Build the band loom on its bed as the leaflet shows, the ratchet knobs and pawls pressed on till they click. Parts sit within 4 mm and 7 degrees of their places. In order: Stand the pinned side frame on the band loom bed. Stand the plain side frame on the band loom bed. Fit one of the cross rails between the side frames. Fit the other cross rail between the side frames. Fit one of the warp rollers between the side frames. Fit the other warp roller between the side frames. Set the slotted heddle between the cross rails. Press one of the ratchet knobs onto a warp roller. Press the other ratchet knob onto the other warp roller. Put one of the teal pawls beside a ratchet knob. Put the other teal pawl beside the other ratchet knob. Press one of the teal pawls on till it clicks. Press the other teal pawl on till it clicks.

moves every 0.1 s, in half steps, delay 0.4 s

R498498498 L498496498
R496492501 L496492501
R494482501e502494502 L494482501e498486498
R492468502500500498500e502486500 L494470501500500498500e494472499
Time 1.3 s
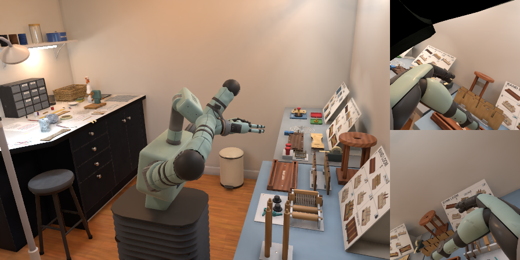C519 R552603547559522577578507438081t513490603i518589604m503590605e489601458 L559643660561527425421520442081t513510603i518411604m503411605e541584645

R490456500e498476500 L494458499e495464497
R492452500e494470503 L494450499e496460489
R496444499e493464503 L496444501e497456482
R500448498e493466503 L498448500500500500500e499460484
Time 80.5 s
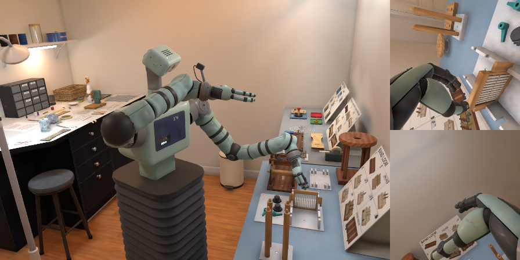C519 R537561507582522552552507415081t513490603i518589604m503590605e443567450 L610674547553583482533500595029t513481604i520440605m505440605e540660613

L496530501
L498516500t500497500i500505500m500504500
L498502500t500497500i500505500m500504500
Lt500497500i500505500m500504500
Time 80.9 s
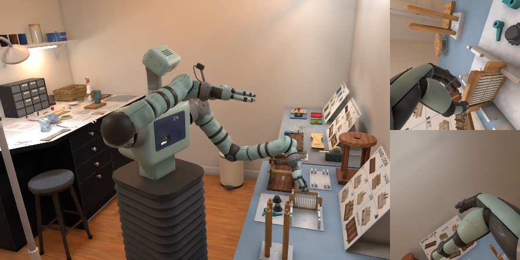C519 R537561507582522552552507415081t513490603i518589604m503590605e443567450 L610679547553583482532500595027t513480604i520440605m505441605e539661613

Li500505500m500504500
Lt500497500i500505500m500504500
Lt500497500i500505500m500504500
Lt500497500i500505500m500504500
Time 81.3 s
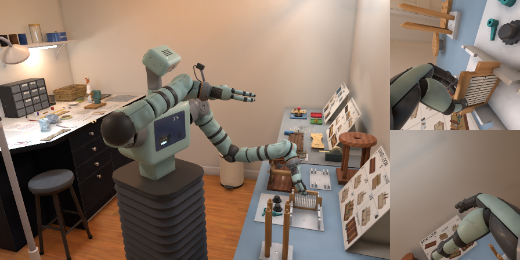C519 R537561507582522552552507415081t513490603i518589604m503590605e443567450 L610682547553583482532500595016t513476604i520448605m505446605e537662613

Lt500501500i500500499m500504500
Li500500499m500504500
Lt500499500i500501499m500501500
L498494500t500493499i500504500
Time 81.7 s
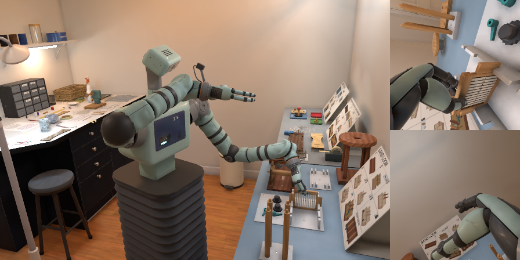C519 R537561507582522552552507415081t513490603i518589604m503590605e443567450 L610682547553583482532500595011t513474604i520451606m505450605e537662613

L498480500t501489498i499506499m500502499
L498464500t501487496i499507498m500504498
L498456500t501489496e511492496
L496454503t500488496i498509497m499506497
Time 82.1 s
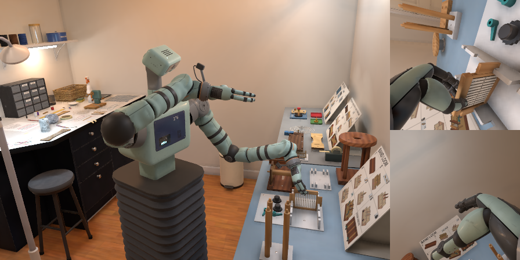C519 R537561507582522552552507415081t513490603i518589604m503590605e443567450 L610682547553583482532500595010t513475605i520452605m505452605e537662613

L497452515t501489497
L498454531
L496456556498500498500
L497456580
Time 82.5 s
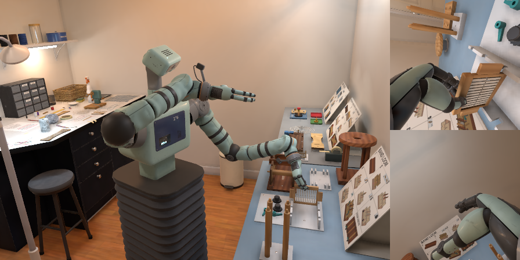C519 R537561507582522552552507415081t513490603i518589604m503590605e443567450 L610675547553583482532500595008t513473604i521453606m506452605e539660613

L497456592500500498500e500490561
L495458593e497488560
L495458593500500498500
L498458594
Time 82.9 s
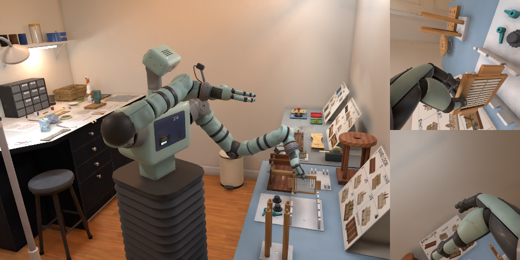C519 R537561507582522553552507415081t513490603i518589604m503590605e443567450 L610664558554582482532500595008t512474605i520454606m505453605e541658623

L496466596500500498500
L496472596e483484558
L497480598500500498500e479486551
L497490600500500498500e475486550
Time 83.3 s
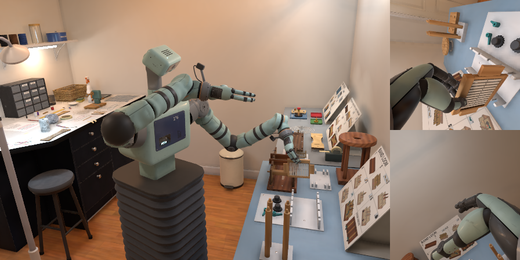C519 R537561507582522553552507415081t513490603i518589604m503590605e443567450 L609656579555581481532500595008t512474605i520454606m505453605e540654638

L495494601500500498500e473486548
L495496601e474486544
L497498598500500498500
L495500593
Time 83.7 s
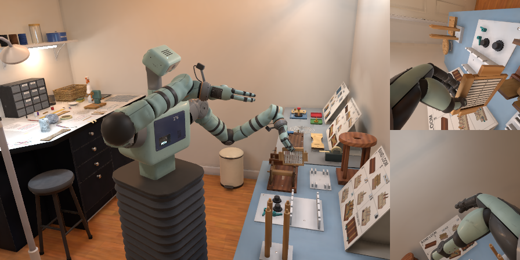C519 R537561507582522553552507415081t513490603i518589604m503590605e443567449 L609652598556580481532500595008t512474605i520454606m505453605e536652648

L495510570502500498500
L496518544
L496512521t503488496m500504498
hold
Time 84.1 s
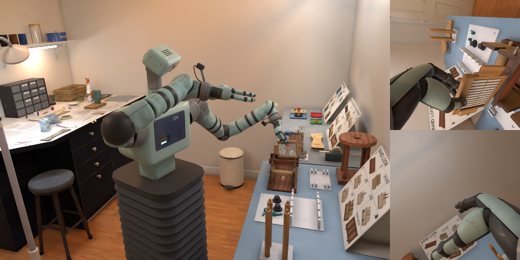C519 R537561507582522553552507415081t513490603i518589604m503590605e443567449 L608652620557579480532501595008t512474605i520454606m505453605e530649658

hold
hold
L498496498
hold
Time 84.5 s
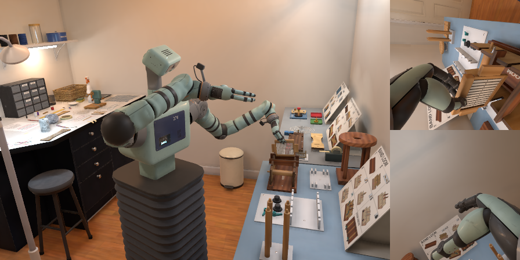C519 R537561507582522552552507415081t513490603i518589604m503590605e443567449 L608655629558579480532500595008t513474604i520454606m505453605e527648661

L498496498
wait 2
L495496495498496502500
L495500493495494507500
L495504495
L495506497
